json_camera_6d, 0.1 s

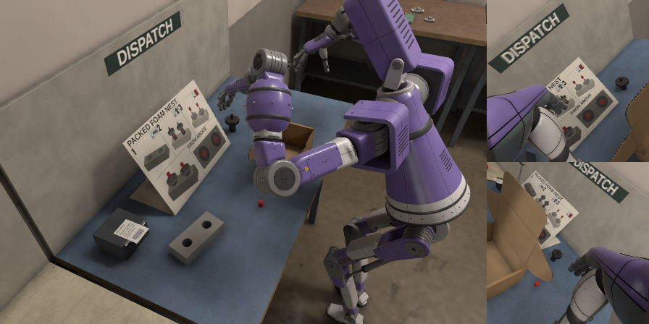R 262 -356 1437, 0 74 67, -100 -3 3, 96, tips 15 -12 123, 21 106 124, 4 106 125, -13 107 122. L -5 -154 1133, 0 74 67, 78 42 -46, 96, tips 15 12 123, 21 -106 124, 4 -106 125, -12 -107 122. Base. Camera 1840, 0 -74 -67
{"right": {"position": [0.262, -0.356, 1.437], "rotation": [-0.037, 0.668, -0.743, -0.999, -0.027, 0.026], "gripper": 0.096, "thumb": [0.015, -0.012, 0.123], "index": [0.021, 0.106, 0.124], "middle": [0.004, 0.106, 0.125], "ring": [-0.013, 0.107, 0.122]}, "left": {"position": [-0.005, -0.154, 1.133], "rotation": [0.622, -0.526, 0.580, 0.783, 0.416, -0.462], "gripper": 0.096, "thumb": [0.015, 0.012, 0.123], "index": [0.021, -0.106, 0.124], "middle": [0.004, -0.106, 0.125], "ring": [-0.012, -0.107, 0.122]}, "base": [0.000, 0.000, 0.000]}

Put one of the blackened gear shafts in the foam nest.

{"right": {"position": [0.263, -0.356, 1.438], "rotation": [-0.037, 0.668, -0.743, -0.999, -0.025, 0.026], "gripper": 0.096, "thumb": [0.015, -0.012, 0.123], "index": [0.021, 0.106, 0.124], "middle": [0.004, 0.106, 0.125], "ring": [-0.013, 0.107, 0.122]}, "left": {"position": [-0.005, -0.155, 1.134], "rotation": [0.622, -0.526, 0.580, 0.783, 0.417, -0.461], "gripper": 0.096, "thumb": [0.015, 0.012, 0.123], "index": [0.021, -0.106, 0.124], "middle": [0.004, -0.106, 0.125], "ring": [-0.012, -0.107, 0.122]}, "base": [0.015, 0.019, -0.071]}
